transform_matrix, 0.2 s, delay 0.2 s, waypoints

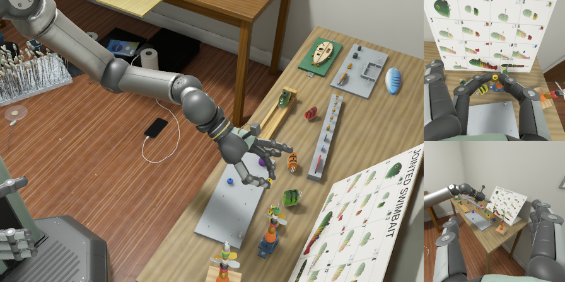R 478 -99 414, 55 83 -7, 83 -54 16, 126, tips 0 -75 145, 23 74 147, 0 74 147, -23 74 147. L 730 351 225, 83 5 -55, 6 -100 0, 10, tips 0 16 145, 23 -91 138, 0 -12 147, -23 -95 136. Base. Camera 971 -262 1075, -36 55 -75, 82 57 3
right matrix: -0.090 0.827 0.555 0.478 0.146 -0.540 0.829 -0.099 0.985 0.155 -0.072 0.414; gripper: 0.126; thumb: 0.000 -0.075 0.145; index: 0.023 0.074 0.147; middle: 0.000 0.074 0.147; ring: -0.023 0.074 0.147
left matrix: 0.548 0.063 0.834 0.730 0.036 -0.998 0.052 0.351 0.836 0.002 -0.549 0.225; gripper: 0.010; thumb: 0.000 0.016 0.145; index: 0.023 -0.091 0.138; middle: 0.000 -0.012 0.147; ring: -0.023 -0.095 0.136
base: 0.000 0.000 0.000

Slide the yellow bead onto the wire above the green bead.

right matrix: -0.091 0.828 0.554 0.479 0.145 -0.539 0.829 -0.099 0.985 0.156 -0.071 0.414
left matrix: 0.547 0.061 0.835 0.774 0.036 -0.998 0.050 0.323 0.836 0.003 -0.548 0.227; gripper: 0.001; thumb: 0.000 0.010 0.143; middle: 0.000 -0.006 0.144
base: 0.000 0.001 0.000
